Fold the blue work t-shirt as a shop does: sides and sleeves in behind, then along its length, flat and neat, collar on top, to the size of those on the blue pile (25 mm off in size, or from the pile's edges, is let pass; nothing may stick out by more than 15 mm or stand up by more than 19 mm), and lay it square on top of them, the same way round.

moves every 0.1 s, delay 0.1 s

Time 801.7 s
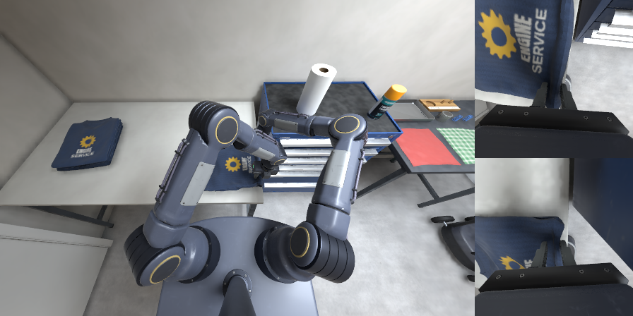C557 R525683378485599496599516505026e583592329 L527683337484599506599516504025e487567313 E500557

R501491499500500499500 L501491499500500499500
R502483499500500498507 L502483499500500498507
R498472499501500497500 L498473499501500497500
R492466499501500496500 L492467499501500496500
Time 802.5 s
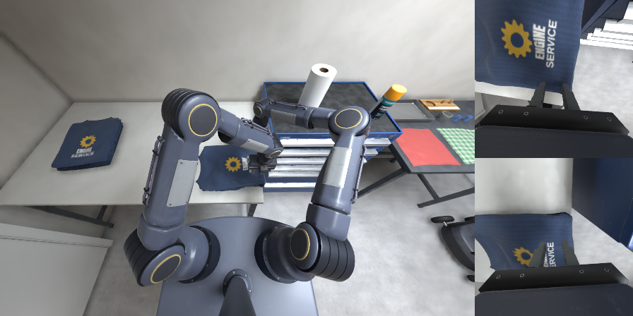C557 R520670379490599496599510505033e579584328 L523670336490599506599510504032e477557309 E500557

R472491501e480503507 L472492494
R468492501501500499500e477504508 L468492494499500498507
R465493501501500498500e473504508 L466493495499500498500
R463494501501501498505 L463494495499500498500
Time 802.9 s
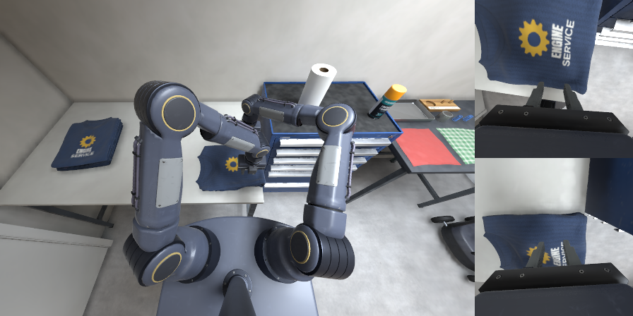C557 R509666380492600497600508505038e570585331 L511666334492600506600507504039e468552307 E500557

R462496501501501498500 L462496495500500498503
R460498501501500498500 L460498495500500498504
R459501500501500498500 L460501496499500499500
R460504499501500498500 L460504497499500499500
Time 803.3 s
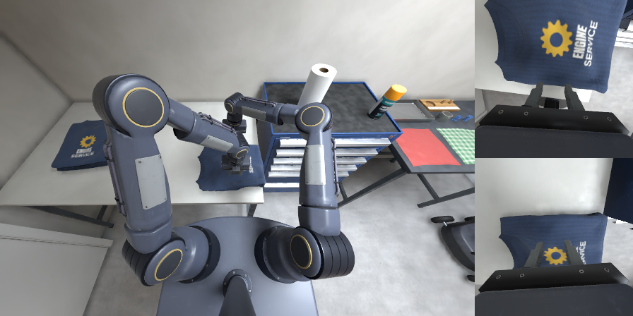C557 R493665380495600498600505504043e556586334 L495666333495600505600504504043e456547304 E500557

R463507500 L462507498499500498500e472500499
R464509500501500499503 L463510498e473502501
R467511499501500498500 L466511499500500499500e479503502
R469512498 L469512499500500499503
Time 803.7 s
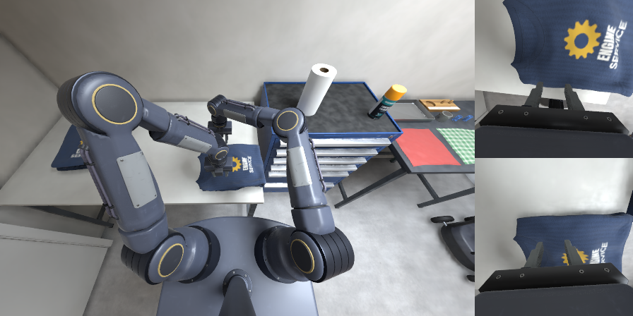C557 R477669380498600499600502504043e541591335 L479669332498600504600502504043e445546303 E500557

R473513499501500499500 L473512500500500499500
R477512499501500499500 L477512500500500499500
R481511499 L481511501
R486508498 L485509500
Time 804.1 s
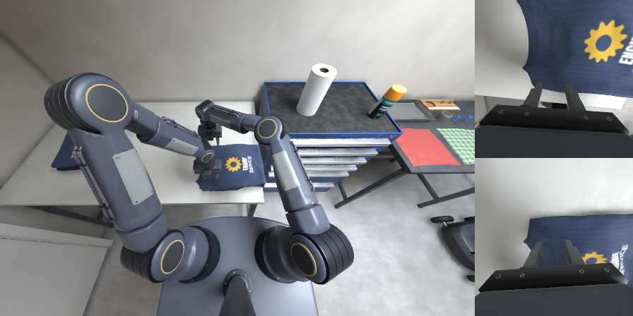C557 R466674380500600499600500504046e528598333 L468674333500600504600500504046e439548304 E500557

R493504499501500500500 L492504499500500500500
R498501499 L498501499
hold
hold
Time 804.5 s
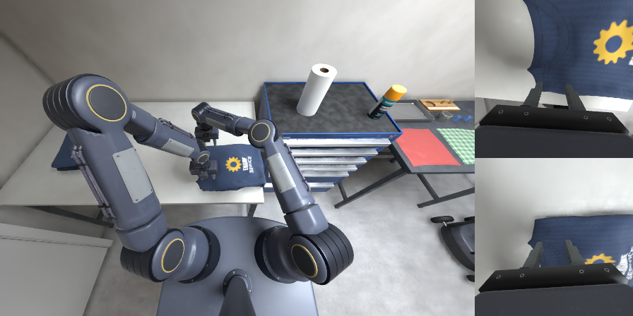C557 R463676380500600500600500504046e523600333 L465676333500600504600500504046e437549305 E500557

hold
L501499499
R502498499 L502499499
hold
R502499499 L502499499
hold
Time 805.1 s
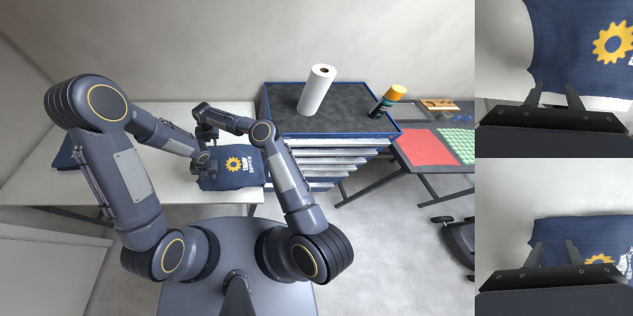C557 R463676380500600500600500504046e524600333 L465676333500600504600500504046e437549305 E500557

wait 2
R502503499 L502503499
R503507499 L502507499
R504511499 L503511499
R504512499 L503513499500501500497
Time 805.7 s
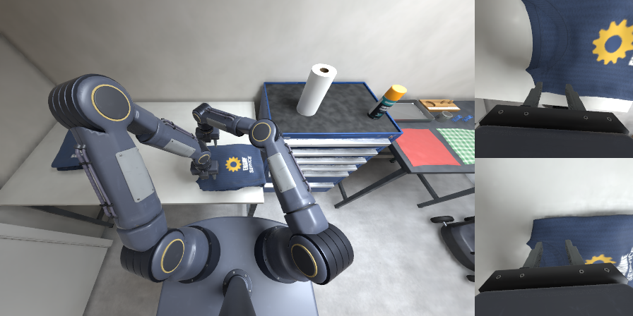C557 R464678380500600500600500504046e524601333 L466678333500600504600500504046e438550306 E500557

R505514500500501500500 L504514499500501500497
R505516500 L504516499
R504516500 L503516499
R503516499 L503516499
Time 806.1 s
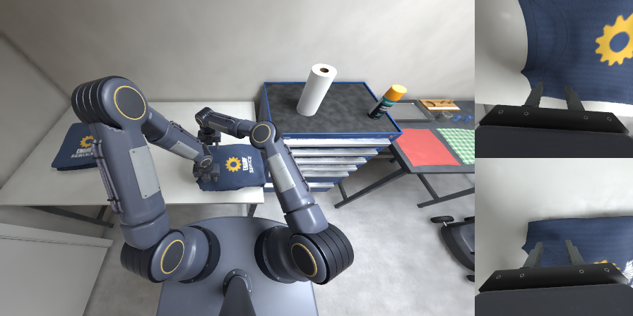C557 R466684381500600500600500503046e525603334 L467684333500600504600500503043e443553311 E500557

R502514499 L501514499
R501513499 L501513499
R500511499 L500512499
R500510499 L501510499
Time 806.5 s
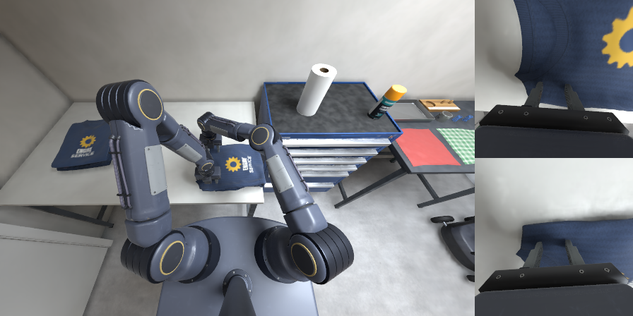C557 R466690381500600500600500503046e524607334 L467690333500600504600500503043e448557316 E500557

R500507499 L500507499
R500506499500500500497 L500505499
R500506499500500500508
R500506499500500501500 L500505499
